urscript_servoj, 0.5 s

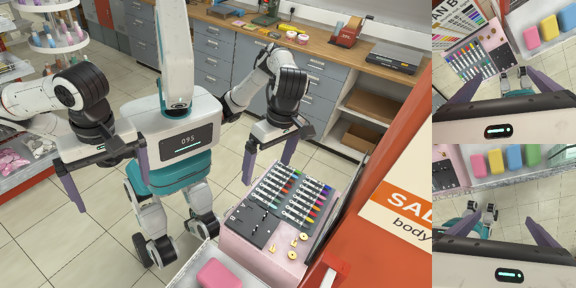R joints -10 144 46 82 -36 115 -148, 338 -283 307, 0 0 -100, 0 -100 0, 128. L joints 151 8 -127 64 -28 102 -138, 433 84 262, 0 0 -100, 0 -100 0, 128. Torso joints 215. Base. Camera 747 -321 785, -60 44 -67, 55 83 6
servoj([-0.1667, 2.5048, 0.7975, 1.4226, -0.6206, 2.0032, -2.5827]) # right
rq_move(0) # right
servoj([2.6373, 0.1416, -2.2110, 1.1085, -0.4904, 1.7874, -2.4156]) # left
rq_move(0) # left
set_torso([0.215])
set_base([0.000, 0.000, 0.0000])

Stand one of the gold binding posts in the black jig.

servoj([-0.1621, 2.5010, 0.7976, 1.4283, -0.6203, 2.0019, -2.5801]) # right
servoj([2.6373, 0.1391, -2.2102, 1.1082, -0.4907, 1.7878, -2.4141]) # left
set_base([0.024, 0.002, 0.1529])
